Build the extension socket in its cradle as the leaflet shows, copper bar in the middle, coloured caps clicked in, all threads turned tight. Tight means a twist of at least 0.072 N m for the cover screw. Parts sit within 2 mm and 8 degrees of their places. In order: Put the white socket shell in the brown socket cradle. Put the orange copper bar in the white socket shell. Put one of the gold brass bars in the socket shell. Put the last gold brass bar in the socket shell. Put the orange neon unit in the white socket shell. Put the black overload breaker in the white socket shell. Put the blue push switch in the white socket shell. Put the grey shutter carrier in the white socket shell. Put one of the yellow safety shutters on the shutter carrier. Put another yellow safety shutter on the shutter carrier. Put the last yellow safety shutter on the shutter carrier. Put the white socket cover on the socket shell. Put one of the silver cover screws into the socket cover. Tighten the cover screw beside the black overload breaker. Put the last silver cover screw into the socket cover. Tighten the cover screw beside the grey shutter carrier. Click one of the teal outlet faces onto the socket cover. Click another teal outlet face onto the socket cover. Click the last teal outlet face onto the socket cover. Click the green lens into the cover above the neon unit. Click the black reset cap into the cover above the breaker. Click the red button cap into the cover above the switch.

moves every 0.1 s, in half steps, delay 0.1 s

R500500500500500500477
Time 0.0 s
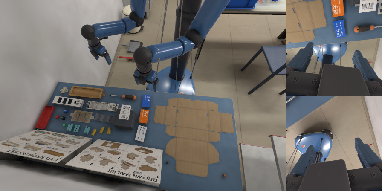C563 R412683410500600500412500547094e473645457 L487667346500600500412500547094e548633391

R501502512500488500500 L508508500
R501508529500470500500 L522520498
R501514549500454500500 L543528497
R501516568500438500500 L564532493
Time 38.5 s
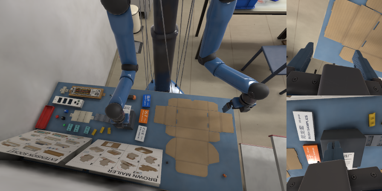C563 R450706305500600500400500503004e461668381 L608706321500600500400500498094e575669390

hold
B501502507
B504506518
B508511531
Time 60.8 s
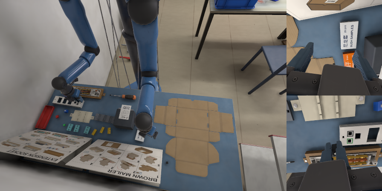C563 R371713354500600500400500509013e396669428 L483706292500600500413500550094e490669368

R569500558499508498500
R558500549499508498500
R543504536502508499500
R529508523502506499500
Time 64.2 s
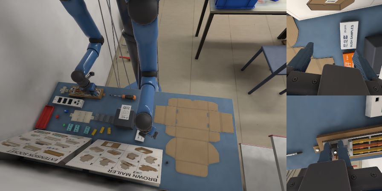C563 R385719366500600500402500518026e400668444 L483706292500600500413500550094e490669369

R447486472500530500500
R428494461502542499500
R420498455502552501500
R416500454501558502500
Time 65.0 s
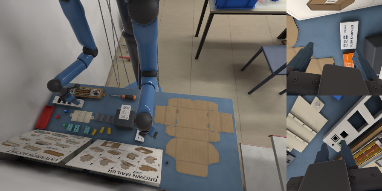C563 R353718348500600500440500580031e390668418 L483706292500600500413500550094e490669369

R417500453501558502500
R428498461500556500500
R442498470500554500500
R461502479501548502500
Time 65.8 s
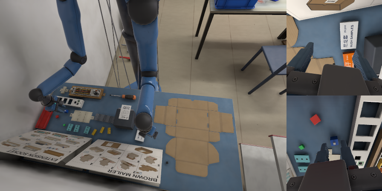C563 R334719337500600500497500600031e379663403 L483706292500600500413500550094e490669369

R500500500
R500502500
R500512500
R501522502500502500500
R501526502
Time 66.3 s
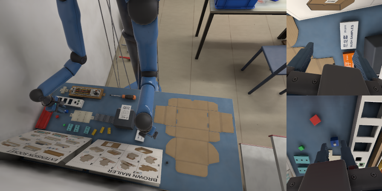C563 R334721337500600500497500600031e379663403 L483706292500600500413500550094e490669369

R500526500500502500500
R502520499
R502512499
R500506500
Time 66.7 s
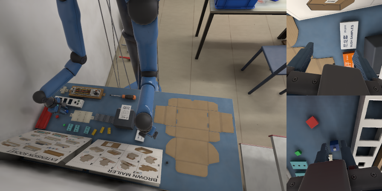C563 R334726337500600500498500600031e379663403 L483706292500600500413500550094e490669369

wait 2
R501498502500500500495
hold
R500500500
hold
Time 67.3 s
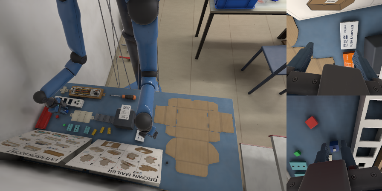C563 R334726337500600500498500600031e379663403 L483706292500600500413500550094e490669369

R500500500500500500495
hold
R500500500500500500495
hold
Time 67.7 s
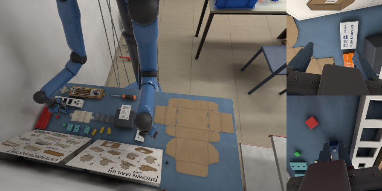C563 R334726337500600500498500600019e379663403 L483706292500600500413500550094e490669369

R500496500
R502482501500500500495
R508468506
R523458517500502500500
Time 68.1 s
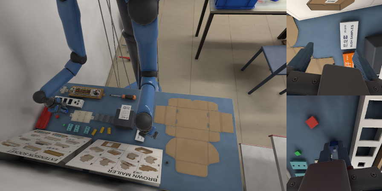C563 R334724338500600500498500600019e379664404 L483706292500600500413500550094e490669369

R539454529500504500500
R556460541500506500500
R569470552502508499500
R577484556502508499500
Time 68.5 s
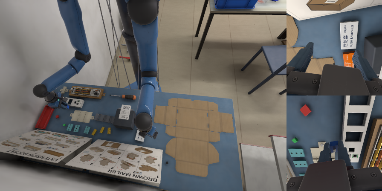C563 R344715345500600499501501600019e387667414 L483706292500600500413500550094e490669368

R579496558500508500500
R579500558500508500500
R579500558501508498500
R579502558501508498500
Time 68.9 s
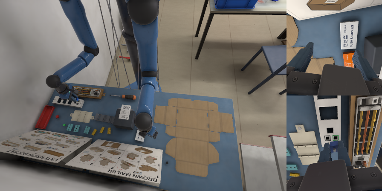C563 R361713357499600500508500600019e397669430 L483706292500600500413500550094e490669368

R577502556500508500500
R565500549500508500500
R552500540499508498500
R536504528499508498500
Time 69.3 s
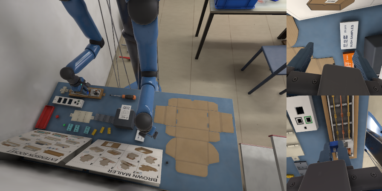C563 R376713369499600500514500599019e402668445 L483706292500600500413500550094e490669368

R523508517
R512506507502502499500
hold
hold
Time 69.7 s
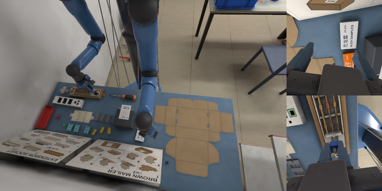C563 R381714372500600500517500599019e402667448 L483706292500600500413500550094e490669369

hold
R500510500
R499520502
R499526502
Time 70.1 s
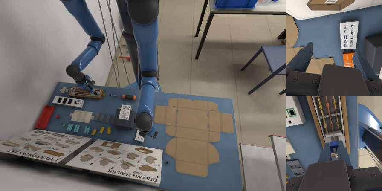C563 R381716372500600501517499599019e402667448 L483706292500600500413500550094e490669369

R500526500
R500522500
R500518500
R500514500
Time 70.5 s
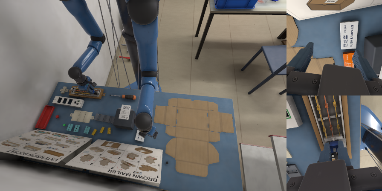C563 R380721372500600501517500599019e402667449 L483706292500600500413500550094e490669369

R500508500
R500504500
hold
hold
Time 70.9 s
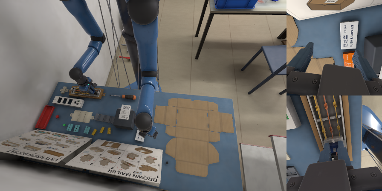C563 R381723372500600500517500599019e402667449 L483706292500600500413500550094e490669369

R500502500500500500510
R500502500500500500506
hold
hold
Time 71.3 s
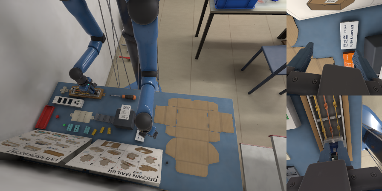C563 R381723372500600500517500599028e402667449 L483706292500600500413500550094e490669369

hold
hold
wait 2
R500484500500500500535
R501466498
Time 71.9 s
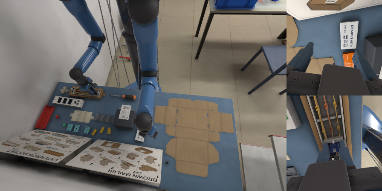C563 R381723372500600500517500599025e402667449 L483706292500600500413500550094e490669369

R511456480
R522458459500502500500
R535472435
R543488419500502500500
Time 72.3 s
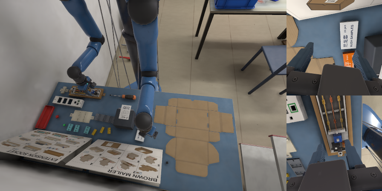C563 R384714366500600500518500598060e399669441 L483706292500600500413500550094e490669369

R545496412
R548498413499502498500
R548500413499504498500
R548500413
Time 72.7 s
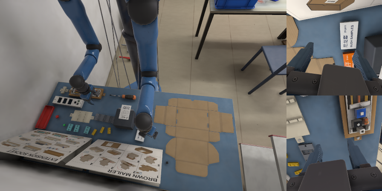C563 R394713347500600500519500598060e397669423 L483706292500600500413500550094e490669369

R548500413
R544500416498502501500
R538510430
R529518447499502498500
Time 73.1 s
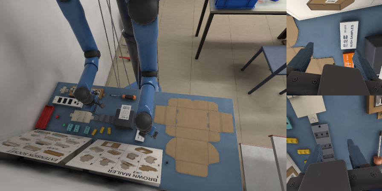C563 R404714328499600500521500598060e399666406 L483706292500600500413500550094e490669369

R518522466499502498500
R509522485
R503514497
R500504500
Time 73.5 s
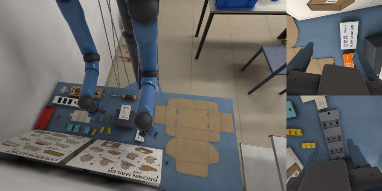C563 R408719322500600501522499598060e400664401 L483706292500600500413500550094e490669369

hold
hold
R500516500
R500534500
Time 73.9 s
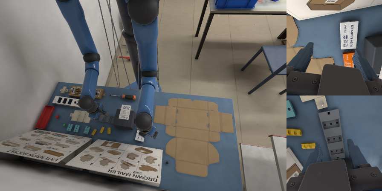C563 R408720322500600500522500598060e400665401 L483706292500600500413500550094e490669369

R500540500
R500538500
R500530500
R500520500
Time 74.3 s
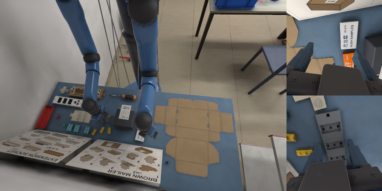C563 R408728322500600500522500598060e400664401 L483706292500600500413500550094e490669369

hold
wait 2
R500500500
R500500500500502500495
hold
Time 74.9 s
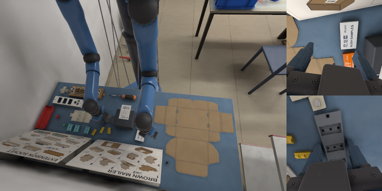C563 R408730322500600500522500598060e400664401 L483706292500600500413500550094e490669369

hold
hold
hold
R500500500500500500495
